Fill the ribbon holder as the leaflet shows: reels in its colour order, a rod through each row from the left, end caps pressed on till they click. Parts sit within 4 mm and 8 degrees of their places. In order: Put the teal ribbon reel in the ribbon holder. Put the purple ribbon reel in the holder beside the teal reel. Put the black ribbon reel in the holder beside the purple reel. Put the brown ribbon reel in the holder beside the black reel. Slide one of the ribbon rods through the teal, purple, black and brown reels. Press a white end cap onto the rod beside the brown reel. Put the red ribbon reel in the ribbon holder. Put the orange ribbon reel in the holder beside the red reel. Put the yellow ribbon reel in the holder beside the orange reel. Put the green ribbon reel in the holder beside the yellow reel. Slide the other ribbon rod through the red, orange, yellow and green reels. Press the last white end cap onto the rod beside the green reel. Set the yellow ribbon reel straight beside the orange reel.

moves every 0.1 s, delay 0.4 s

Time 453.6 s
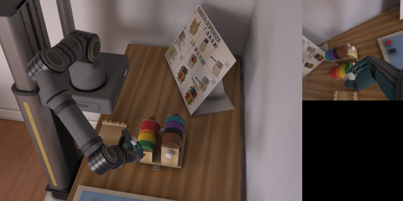C545 R486725427493533594568571480017t512523605i518553605m504553605e425660443

R517504560484485499500t502516495i500490497m500494498
R516505558484485499500e515473526
R516507555483485500500e517476526
R515510548483485500500t502515496e522480524
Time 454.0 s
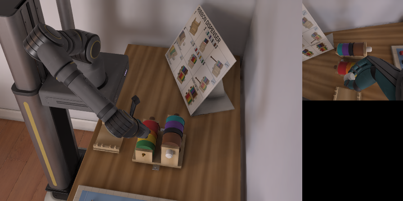C545 R490722445475553581572566479017t512523604i517552605m504553605e425645452

R515513540483485500500e526482522
R513517531484486499500t502513497i499491497
R513519524484486499500t502512497i499492497m500495498
R512522517484485499500
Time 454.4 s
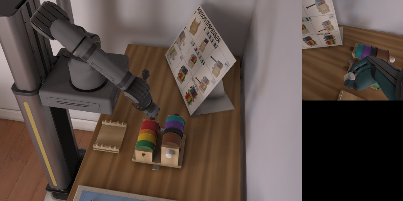C545 R495725466462568562576561480016t512524604i518552605m503553605e431634462

R511525511483485499500t501511497i499493498m501496499
R509531507485487499500
R508535505487490499500i500493498
R505536502492494500500m500496498
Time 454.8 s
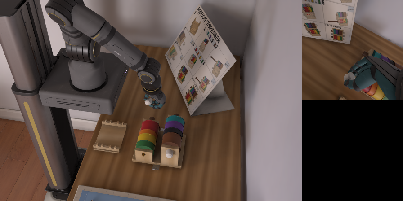C545 R499731478452579538580557482017t513523605i518552605m503552605e441628469

R502531500496497500500t500510498i500494498
R500520498t500509498
hold
Rt501511497i499494498
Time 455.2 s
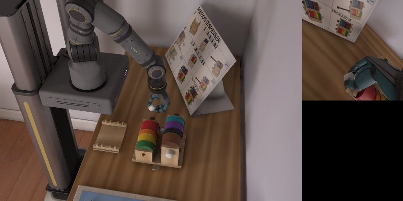C545 R503742481448584514583553485017t513523605i517553605m504553606e455629472

hold
Rt501512497i499493498
Rt501513496i500492497
R500500498t501514496m500495498
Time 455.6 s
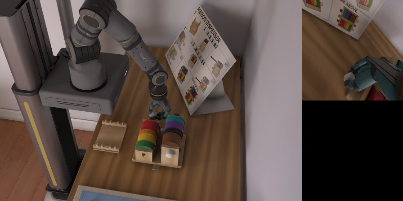C545 R503751481448585509584553485017t512523605i518552605m504552605e462632471

R500500495
R499500493t502516496i499490497m501494498
R499500493t502517495i499489497
R499500493
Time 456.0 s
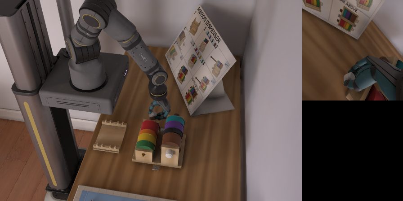C545 R503751481448585509584553485017t512523605i517553605m503552605e462632471

Rt502515496i499490497
Rt501513497i499491497m500495498
R500500499t501511497i500493497
Rt501509498i500494498m500496499
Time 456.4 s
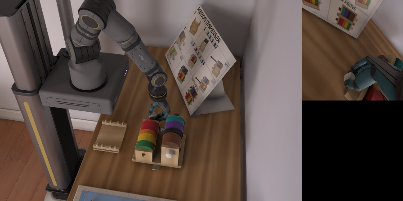C545 R503751479448585509584553485017t512524605i518553605m504553605e462632470

Rt501508498i500495498m500497499
hold
hold
Rt500510497i499493498
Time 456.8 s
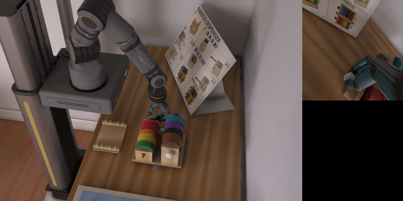C545 R503751478448585509584553485017t512523605i517552605m504553605e461632470

Rt501513496i499492497m500495498
Rt501514496i499491497
Rt501517495i499489496m500494497
Rt501519494i499487496m500493497
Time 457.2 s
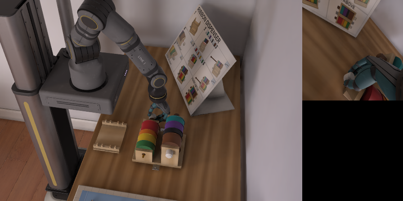C545 R503751478448585509584553485017t513523605i518553605m504553606e461632470

hold
hold
R501487502
R500473504501501500500t500517495i500488496m501494498e479488508
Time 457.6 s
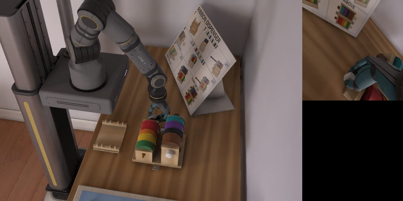C545 R503751478448585509584553485017t513523604i517553605m503552605e461632470

R493460498504504501500t500515495i500490496m501495498e463484509
R484455488509507501500t501514496i500491497
R477455477514511501500t501512496i500492497m501495498
R472457471517513500500t501513497
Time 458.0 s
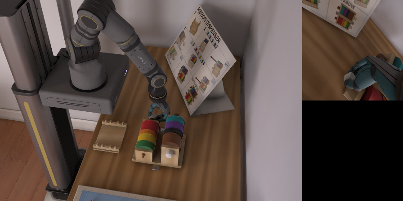C545 R503750478448585509584553485016t513524604i517552605m503552605e461632470

R470459469518515500500e452499502
R470460468518515501500t502517495i499491497e456503500
R471463468518515501500
R473466468518515501500t502516495
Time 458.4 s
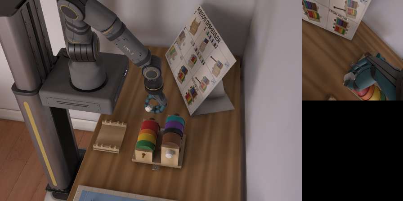C545 R498735475449583521582555483017t512523604i517552605m504552605e445626474

R476473468518515501500t502515496
R480480468518515501500
R485489467518515501500t502514496i500492497
R490497467517514501500m500495498
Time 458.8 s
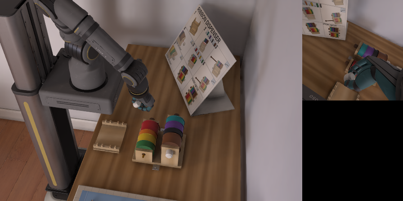C545 R488720465455576547579558481017t512523604i517552605m504552605e429627475

R495506467517514501500
R499513468517515501500t502515496i499491497
R503522468517515501500t502516495m500494498
R507529468517515500500i499490497
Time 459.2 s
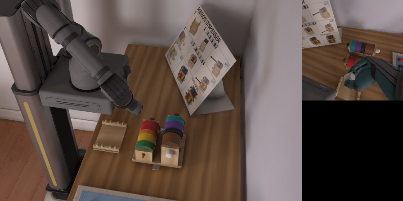C545 R480711454467562571575563479017t512523604i517552605m504553605e422631469

R512537468517515500500e504551462
R515543468516515500500e508556464
R517547469516515501500e514559468
R518548469516515501500t502514496i500491497e518561474
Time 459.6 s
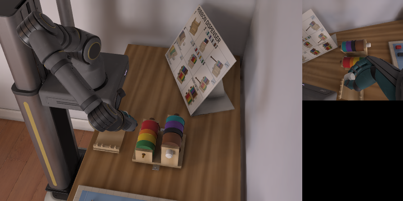C545 R479715442481544588570568481017t512523604i517552605m504552605e420643456

R518548470516515501500
R517548471515514500500t502513496
R514543481511511500500
R509536492507507500500t502513497m500495498
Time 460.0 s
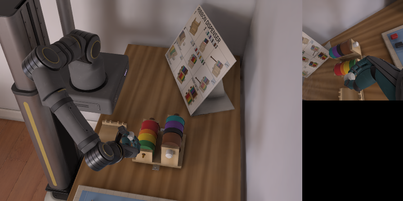C545 R484729430499523597567573483017t512524604i517552605m503553606e423663442

R505522499t502514496
Rt502515496m500494498
hold
Rt502514496m501495498
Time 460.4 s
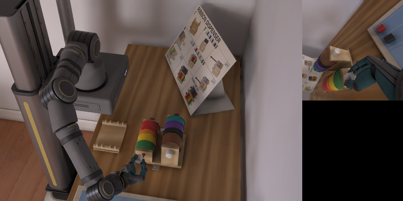C545 R491746420515504599563576487017t512523604i518552605m503552605e432686436

hold
Rt501513497i499492498
hold
Rt501512497
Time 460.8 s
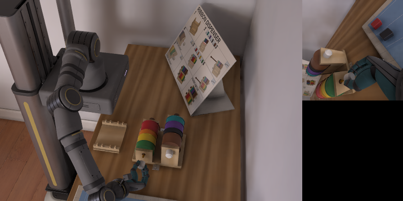C545 R492752420518501598563577488016t513523604i518552605m503552605e434691436

R501499500t501511497i499493497m500496498
Rt501509498i499494498
Rt501507498i499496498m500497498
Rt501509498i500495499m500497499
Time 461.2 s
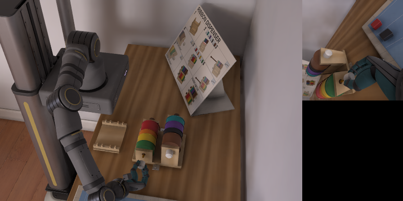C545 R492751420518501598563576487017t513523605i518552605m504552606e434691436

Rt501512497i500493498m500496499
Rt501517495i500490497m500495498
R501500503t503527490i499483493m501491496
R502500507501500500500t504533484i499478490m501488494
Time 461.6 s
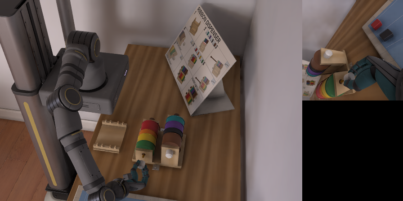C545 R492751420518501598563576487018t513522605i517552605m504552605e434691436

R502500511t504533485
R503500512m500487494
R502500510
Rt503530486i501480491m501488495
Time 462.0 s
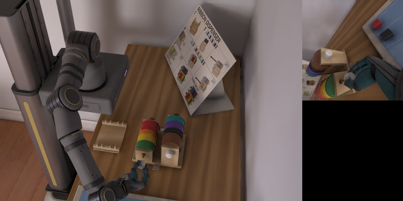C545 R492751420518501598563576487016t513524604i518552605m504552605e434691436

Rt502527489i501482493m501490496
Rt501524491i501484494m501491497
R501500500t501522492
Rt500520493i501486495m501492497
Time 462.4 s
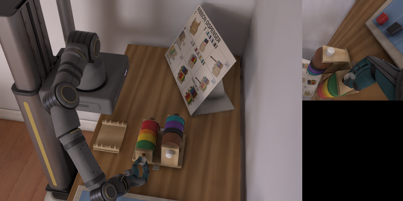C545 R493751424518501598563577488015t513524604i515552605m502551605e432689437

Rt500518494i501487496
Rt500517495i500488496m501493497
R501500501t500516495i499489496
R501500502t501516495i499490496
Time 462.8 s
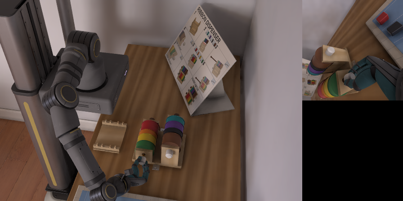C545 R493751424518501598563577488016t513524604i516552605m503552606e432688437

R501500503m501494497
Rt502519494i500489496m501493497
R501499502t502523492i499486495m501491496
R502499501t503526490i499484494m501490496
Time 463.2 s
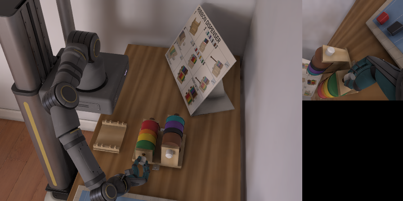C545 R493752424518501598563577488016t511523605i517552605m503552606e432689437

R501500501
R500500501
hold
R501499501t503524491i499485494
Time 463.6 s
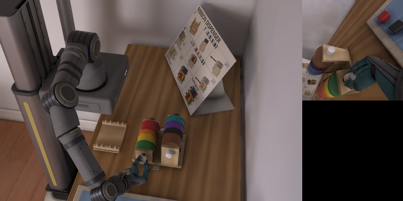C545 R493751425518501598563577488016t511523604i517552605m503552605e431688437

Rt503523492m500490496
R500500501t503522493i499487495m500491496
R500500501t503521493
R501500501t503520493i500488495
Rt502519494i500488496m501492497
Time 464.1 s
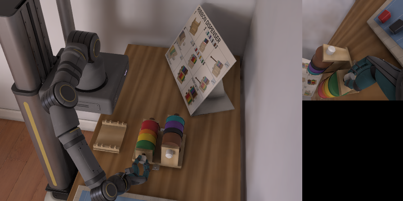C545 R493752426518501598563577488016t511524604i518552605m504552606e431688437

R500500501
Rt502522492i499487495m501491496
R500500501m500491496
Rt503521493
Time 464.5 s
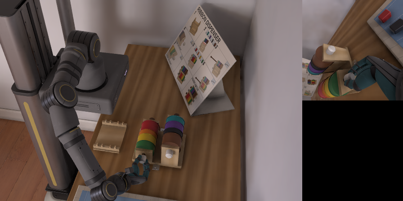C545 R493752426518501598563576488016t512523605i517552605m503552605e431688437

hold
hold
R502499500
R502498500
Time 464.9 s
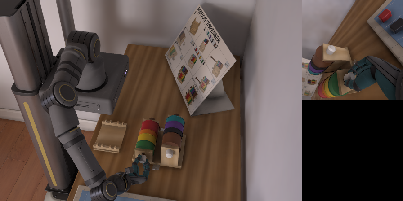C545 R493752426518501598563576488016t512524604i518552605m504552606e431688437

R501498500
R499499501
R500500501
R501500501
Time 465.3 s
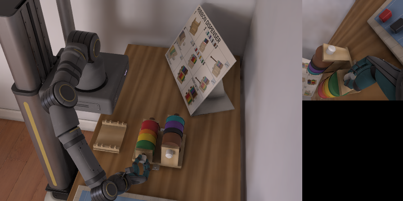C545 R493752426518501598563577488016t512524605i518552605m503552605e431688437

hold
R500500501
R500500501
R501500501
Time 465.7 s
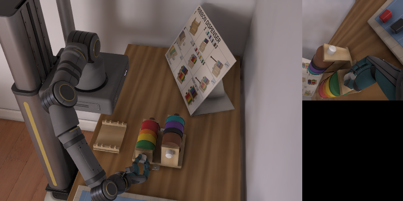C545 R493751426518501598563576488016t512524605i518552605m503552605e431687437

hold
hold
hold
R500499501499500501500
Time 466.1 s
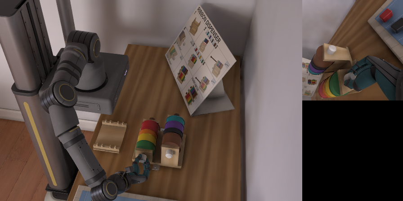C545 R493751426518501598563576488016t512524605i518552605m503552605e431687437

R499499501498500501500
R500499502
R501500502
R501500502
R501500502
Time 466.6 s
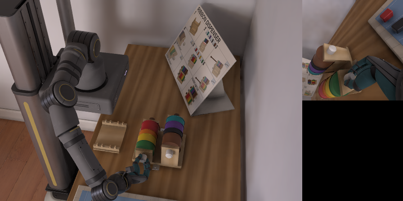C545 R494751427518501598563577488016t512524605i518552605m503552605e431687437

hold
R501499502
hold
hold
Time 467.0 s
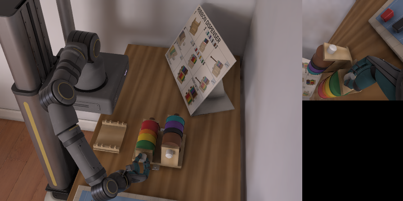C545 R493751427518502598563577487016t512524605i518552605m503552605e430686437

hold
R501501501
R502501501500499500500
R502501501504496499500
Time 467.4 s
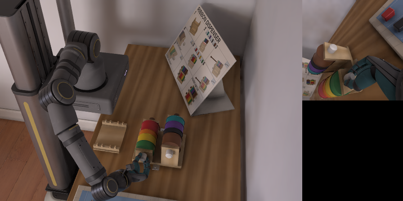C545 R493751428518502598563577487016t512524605i518552605m503552605e430685437

R502501500507493498500
R501501500507494499500
hold
R500500500
R500500499
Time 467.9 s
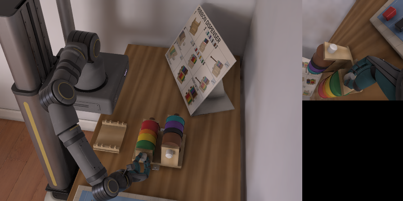C545 R494751428516501599563577489016t512524605i518552605m503552605e431686437

hold
R501500499499501500500
R500499499496504500500
R499498499492507501500
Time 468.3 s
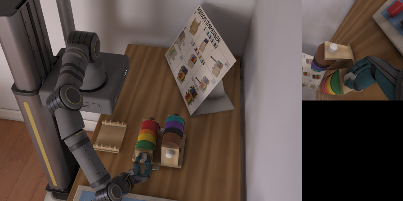C545 R494752428511495599564577497016t512524605i518552605m503552605e435690436

R499498500493506501500
R499499501496503501500
Re495500500
hold
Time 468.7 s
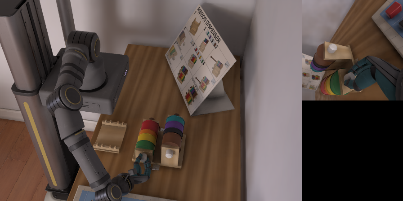C545 R494752428513497599564576494016t512524605i518552605m503552605e434690436

hold
hold
R500498500
R498497500
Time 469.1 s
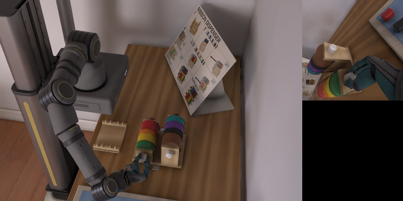C545 R493752427518503598563576486016t512524605i518552605m503552605e430685437

R496494501
R495493502
Ri499485494m501490496
R497495502i499482493m501487494
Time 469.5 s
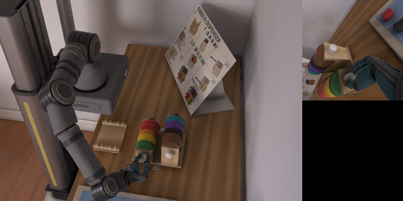C545 R493751427518503598563576486016t512524605i518552605m503552605e429686437

Ri498479492m501485493
Ri498479492
Rt503518493
R497496502501499502500t502520492m502484493
